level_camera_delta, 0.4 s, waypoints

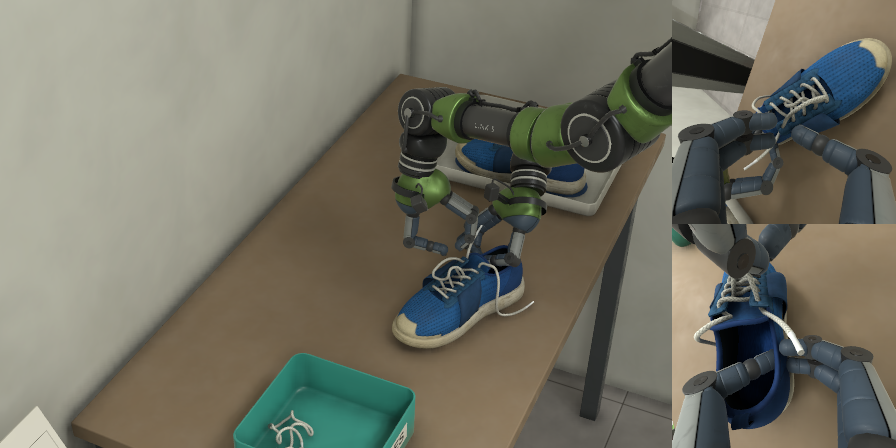R 224 1158 1478, -59 74 -32, -49 -1 87, 0, tips 0 -11 128, 12 4 128, -12 8 131. L 180 1101 1435, 47 82 -33, -86 51 6, 14, tips 0 16 129, 12 -15 130, -12 -15 131. Base. Camera 1213, -1 59 81, 100 1 0

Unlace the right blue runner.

R503508499500501500499t500516490i500491496m500486491 L512522492496514498501t500500500i500500501m500500500 B500500500
